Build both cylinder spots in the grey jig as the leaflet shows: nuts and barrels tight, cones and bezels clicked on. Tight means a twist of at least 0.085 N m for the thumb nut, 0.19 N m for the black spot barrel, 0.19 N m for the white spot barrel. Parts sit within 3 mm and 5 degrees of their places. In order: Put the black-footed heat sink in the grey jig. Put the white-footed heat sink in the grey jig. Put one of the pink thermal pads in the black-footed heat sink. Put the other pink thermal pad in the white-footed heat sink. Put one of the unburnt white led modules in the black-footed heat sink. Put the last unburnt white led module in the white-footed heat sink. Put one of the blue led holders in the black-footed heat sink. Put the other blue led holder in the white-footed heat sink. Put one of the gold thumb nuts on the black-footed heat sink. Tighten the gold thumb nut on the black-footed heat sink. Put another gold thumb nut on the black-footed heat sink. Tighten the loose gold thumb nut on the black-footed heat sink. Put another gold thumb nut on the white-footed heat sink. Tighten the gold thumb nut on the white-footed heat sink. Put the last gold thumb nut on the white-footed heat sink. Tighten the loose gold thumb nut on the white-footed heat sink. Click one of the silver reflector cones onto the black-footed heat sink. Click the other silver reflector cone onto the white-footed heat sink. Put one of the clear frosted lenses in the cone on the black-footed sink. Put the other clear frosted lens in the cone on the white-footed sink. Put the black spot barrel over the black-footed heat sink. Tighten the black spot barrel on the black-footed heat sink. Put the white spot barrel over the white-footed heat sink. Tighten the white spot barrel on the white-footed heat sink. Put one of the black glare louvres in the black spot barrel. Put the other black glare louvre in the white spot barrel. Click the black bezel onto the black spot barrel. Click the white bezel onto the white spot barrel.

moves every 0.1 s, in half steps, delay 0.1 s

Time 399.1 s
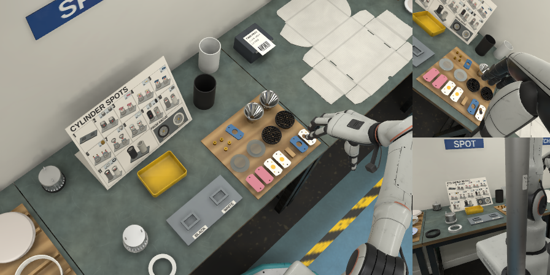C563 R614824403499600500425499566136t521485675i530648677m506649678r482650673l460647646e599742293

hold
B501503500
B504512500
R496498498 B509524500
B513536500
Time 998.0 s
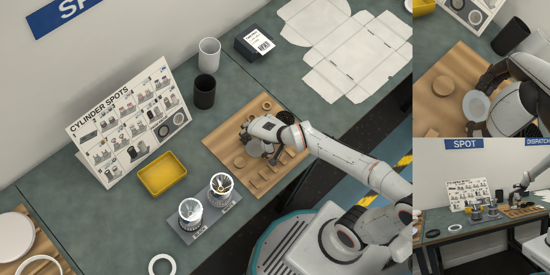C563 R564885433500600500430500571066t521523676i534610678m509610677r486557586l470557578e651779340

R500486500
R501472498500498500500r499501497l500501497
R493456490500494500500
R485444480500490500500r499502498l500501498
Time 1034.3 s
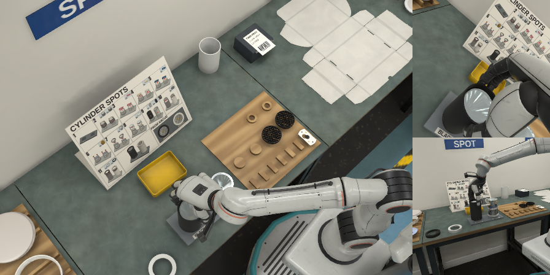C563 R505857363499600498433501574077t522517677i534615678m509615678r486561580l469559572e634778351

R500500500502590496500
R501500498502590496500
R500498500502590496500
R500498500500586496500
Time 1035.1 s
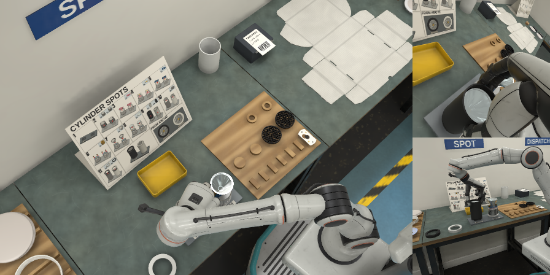C563 R505857363499600499552501586078t522517677i534616678m509615678r486561580l469559572e596791345

Rt500499500i500502500m500502500
Rt500499500i500503500m500502500
Rt501499500i500503500m500503500
R502498501t500496500i500503500m500504500r500499502l500499502
Rt500497500r500500505l501497508
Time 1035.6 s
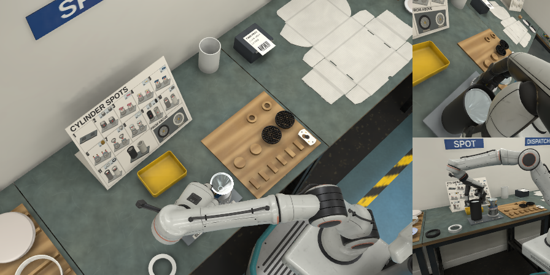C563 R505857363500600499555501584084t522513677i534619678m509618678r486561580l469559572e594792346

R502498501500486500500t500499500i499501500r500498505l500499506
R502498501500454500500r500496506l500499503
R504496502500432500500r500497506l501500502
R504494500499420502500r500498505l501500502
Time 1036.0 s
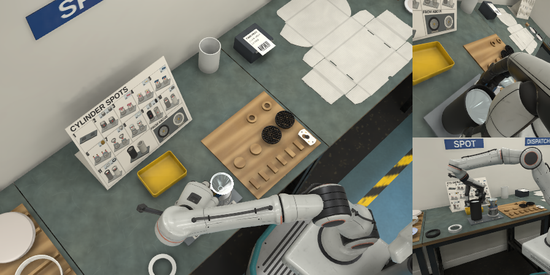C563 R505857363501600499541501591089t522511677i534620678m509621678r486558586l469557579e598790345

R503496499498412504500r500500503l501500502
R503496499500408504500r500500503l500500502
R503496499500408504500l500500502
R503496499498408504500r500501502l500500502
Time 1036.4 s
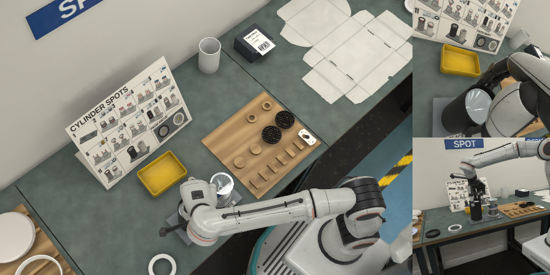C563 R505857363502600499477501597088t522511677i533621678m509621678r486557592l469557581e618781348

R504496502498412504500
R504494502499418506500l501499501
R504494502499430506500l501499501
R504496502498444504500l501499501
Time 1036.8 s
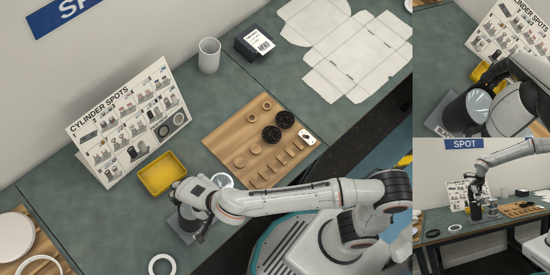C563 R505857363502600500421502561088t522511677i533621678m509621678r486557594l469556583e635778351

R503498504498448504500
R501496503498450504500
R501498503498452504500
R501498503497452501500
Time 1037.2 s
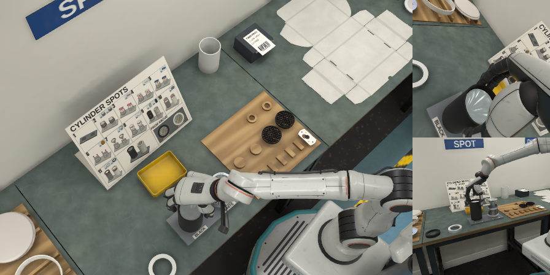C563 R505857363501600500403501523088t522511677i533621678m509621678r486557594l470555584e639778352

R503498504497454501500
R503498504497452501500
R502498501497450501500
R500498500497448501500
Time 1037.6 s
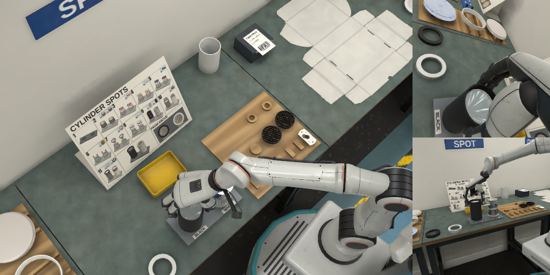C563 R505857363501600500401501486088t522511677i533621678m509621678r486557594l470555584e637778353

R502498501497446501500
R502498501498440499500
R502500501498434499500
R501500503498428499500
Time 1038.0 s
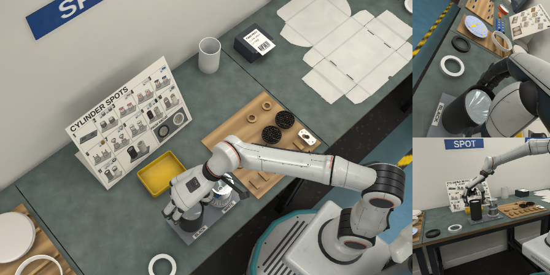C563 R504856362500600500416500446088t522511677i533621678m509621678r486557594l470555584e628779356

R501498503498420499500
R502500501497414496500
R502500501498414495500
R502500501500416496500
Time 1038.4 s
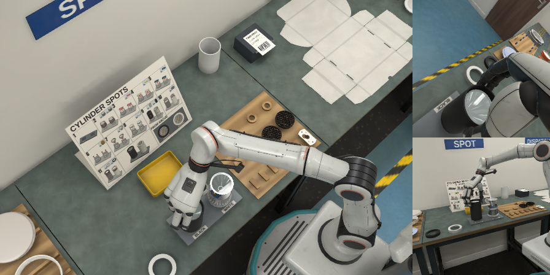C563 R504856363498600500462500408088t522511677i533621678m509621678r486557594l470555584e611784362

R503500499499430497500t500504500i500497500m500495500
R501500498498464495500t500509500i500491500m500490500
R503498499498490495500t499511500i500489500m500489500
Rt499498500i500500499m500499500
